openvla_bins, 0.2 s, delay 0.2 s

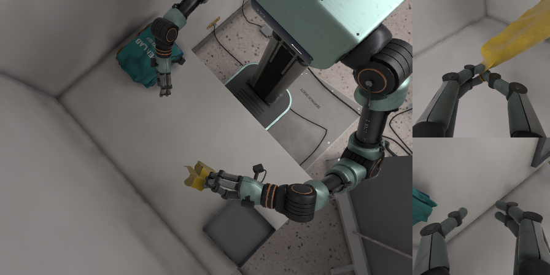R -174 -194 1142, -14 70 69, 38 69 -62, 50, tips 0 -34 145, 12 33 147, -12 33 146. L 8 121 776, -91 -14 40, 21 66 72, 0, tips 0 9 144, 12 -1 145, -12 -3 143. Base. Camera 1322, 0 -10 -99

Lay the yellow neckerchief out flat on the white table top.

128 128 128 128 128 128 101 128 128 128 128 128 128 128 128 128 128 128 128 128 128 128 0 128 128 128 128 128 128 128 128 128 128 128 128
